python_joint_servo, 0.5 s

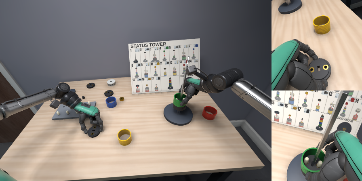R joints 71 21 -60 77 56 -57 41, 639 31 870, -9 40 -91, 97 24 1, 37, tips 14 10 124, 15 79 125, 7 45 64, -10 42 57, -22 41 52. L joints 41 76 -47 83 124 -75 -63, 406 378 775, -35 -19 -92, -48 88 0, 34, tips 15 -14 124, 15 -81 126, 7 -45 64, -10 -42 57, -22 -41 52. Torso joints 202. Base. Head 22 28. Camera 162 34 1263, 72 33 -61, 37 -93 -7
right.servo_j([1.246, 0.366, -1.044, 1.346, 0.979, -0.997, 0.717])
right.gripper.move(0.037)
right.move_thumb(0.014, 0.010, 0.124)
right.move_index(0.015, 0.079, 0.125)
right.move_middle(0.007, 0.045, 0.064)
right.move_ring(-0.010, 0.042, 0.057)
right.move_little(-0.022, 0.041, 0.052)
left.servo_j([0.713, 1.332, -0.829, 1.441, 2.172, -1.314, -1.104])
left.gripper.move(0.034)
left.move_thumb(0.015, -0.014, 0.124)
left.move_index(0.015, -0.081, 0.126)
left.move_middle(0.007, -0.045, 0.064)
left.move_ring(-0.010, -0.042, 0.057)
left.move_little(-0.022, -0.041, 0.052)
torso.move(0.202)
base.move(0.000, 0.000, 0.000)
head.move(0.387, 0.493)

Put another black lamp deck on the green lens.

right.servo_j([1.245, 0.369, -1.044, 1.352, 0.977, -0.999, 0.721])
right.gripper.move(0.045)
right.move_thumb(0.014, 0.004, 0.124)
right.move_index(0.015, 0.088, 0.125)
right.move_middle(0.007, 0.045, 0.066)
right.move_ring(-0.010, 0.041, 0.058)
right.move_little(-0.021, 0.040, 0.053)
left.servo_j([0.717, 1.331, -0.830, 1.443, 2.163, -1.315, -1.095])
left.gripper.move(0.019)
left.move_thumb(0.016, -0.022, 0.124)
left.move_index(0.016, -0.074, 0.125)
left.move_middle(0.007, -0.044, 0.064)
left.move_ring(-0.010, -0.041, 0.058)
left.move_little(-0.021, -0.041, 0.053)
head.move(0.386, 0.493)
